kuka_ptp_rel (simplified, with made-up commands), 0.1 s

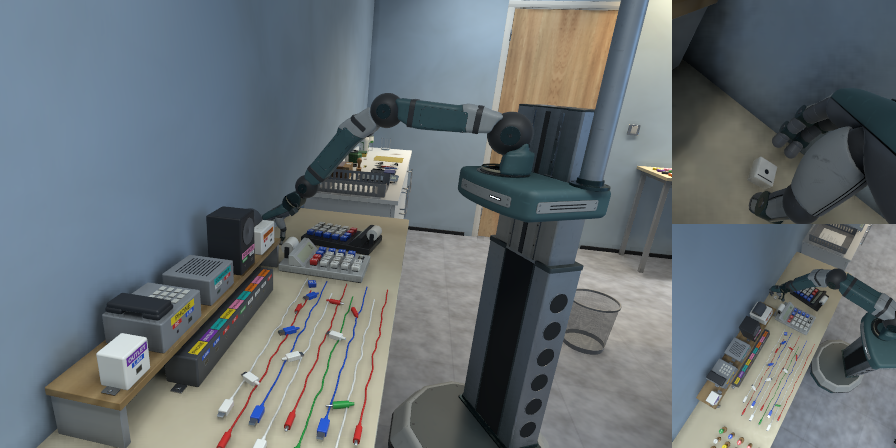R joints 37 77 65 -1 -3, 632 -415 835, 1 -4 -100, 82 -57 3, 48, tips 15 15 125, 24 79 126, 6 78 125. Torso joints 776. Base. Camera 846 963 1373, -29 -90 -32, -96 29 5

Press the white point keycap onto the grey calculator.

PTP_REL {A1 0.02, A2 0.70, A3 -0.75, A4 0.02, A5 -0.01}
GRIP(36.6)
